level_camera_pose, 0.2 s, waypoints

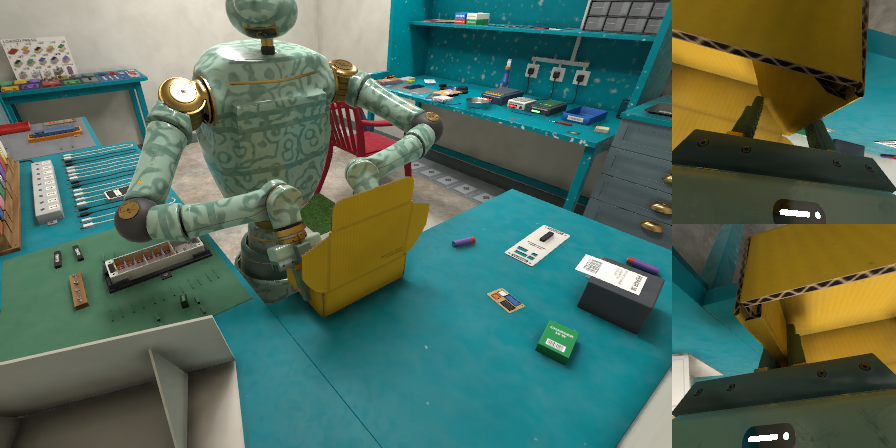R -59 548 596, 29 87 -40, 81 0 59, 9. L 121 530 707, 29 72 -63, 85 10 51, 55. Base. Camera 578, 0 53 85, 100 1 0
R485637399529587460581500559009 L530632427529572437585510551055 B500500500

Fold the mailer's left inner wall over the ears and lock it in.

R485637399529587460581500559000 L531634428542571443581501559055
